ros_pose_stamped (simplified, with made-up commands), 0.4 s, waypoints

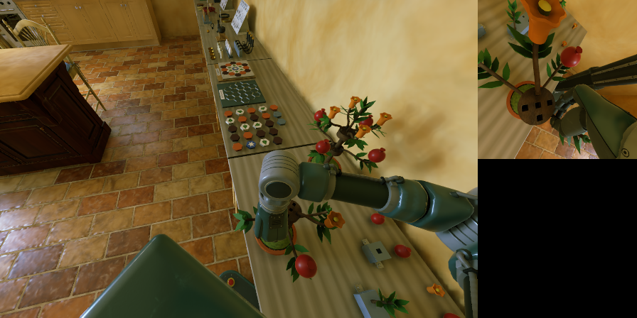R 296 63 1104, 30 32 -90, -67 -60 -44, 3, tips 15 37 124, 23 56 125, 6 55 125, -10 43 56, -22 42 51. Base. Camera 116 40 1594, 50 34 -79, 56 -83 0
pose: {position: {x: 0.2960, y: 0.0629, z: 1.1037}, orientation: {x: -0.892, y: 0.390, z: -0.074, w: 0.214}}
gripper: {position: 0.0031}
thumb: {thumb_x: 0.0148, thumb_y: 0.0369, thumb_z: 0.1237}
index: {index_x: 0.0228, index_y: 0.0555, index_z: 0.1250}
middle: {middle_x: 0.0055, middle_y: 0.0545, middle_z: 0.1253}
ring: {ring_x: -0.0104, ring_y: 0.0430, ring_z: 0.0557}
little: {little_x: -0.0220, little_y: 0.0417, little_z: 0.0509}
base: {forward: 0.0000, left: 0.0000, turn_left: 0.000}

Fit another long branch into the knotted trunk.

pose: {position: {x: 0.2958, y: 0.0621, z: 1.0986}, orientation: {x: -0.890, y: 0.397, z: -0.072, w: 0.213}}
gripper: {position: 0.0000}
thumb: {thumb_x: 0.0164, thumb_y: 0.0481, thumb_z: 0.1197}
index: {index_x: 0.0227, index_y: 0.0505, index_z: 0.1231}
middle: {middle_x: 0.0053, middle_y: 0.0482, middle_z: 0.1224}
ring: {ring_x: -0.0102, ring_y: 0.0425, ring_z: 0.0557}
little: {little_x: -0.0214, little_y: 0.0412, little_z: 0.0514}
base: {forward: 0.0000, left: 0.0000, turn_left: 0.001}
